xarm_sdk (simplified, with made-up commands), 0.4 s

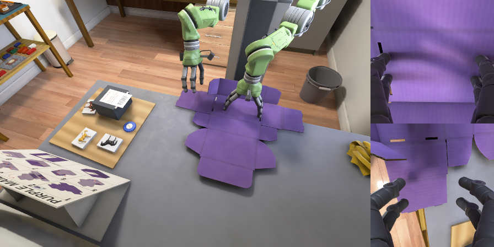R 529 -210 88, 35 15 -93, 94 -7 34, 79, tips 19 -48 147, 18 48 146, -18 48 147, -18 -48 147. L 538 13 16, 11 0 -99, 1 -100 0, 126, tips 19 73 147, 18 -72 147, -18 -75 146, -18 74 146. Base. Camera 1114 -32 645, -55 -22 -81, -31 95 -4
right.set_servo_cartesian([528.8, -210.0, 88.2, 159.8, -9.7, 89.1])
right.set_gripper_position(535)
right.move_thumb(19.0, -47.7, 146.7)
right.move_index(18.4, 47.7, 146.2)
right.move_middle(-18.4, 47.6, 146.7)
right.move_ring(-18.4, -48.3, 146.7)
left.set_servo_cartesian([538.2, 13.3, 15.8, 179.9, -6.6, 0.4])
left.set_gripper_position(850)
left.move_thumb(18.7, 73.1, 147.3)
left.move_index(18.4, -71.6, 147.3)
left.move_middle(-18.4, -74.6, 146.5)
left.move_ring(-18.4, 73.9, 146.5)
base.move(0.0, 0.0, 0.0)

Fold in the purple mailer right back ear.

right.set_servo_cartesian([554.9, -211.5, 103.4, 172.5, -38.1, 94.2])
right.set_gripper_position(533)
right.move_thumb(18.2, -47.2, 146.1)
right.move_middle(-18.4, 48.1, 146.0)
right.move_ring(-18.4, -48.1, 146.0)
left.set_servo_cartesian([534.4, 14.8, 3.0, 180.5, -21.4, 0.1])
left.set_gripper_position(839)
left.move_thumb(18.9, 70.9, 148.1)
left.move_index(18.4, -69.7, 148.5)
left.move_middle(-18.4, -63.9, 150.4)
left.move_ring(-18.4, 66.9, 149.5)
